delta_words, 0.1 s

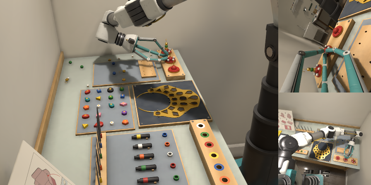R 97 608 1297, 93 36 -10, -36 93 4, 7, tips 0 -8 200, 11 5 200, -8 5 200. Base. Camera 658, -2 53 85, 100 4 0

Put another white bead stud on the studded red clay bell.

R right 1 down 2 tipaway 0 close 7t500500500i496499499m504499499
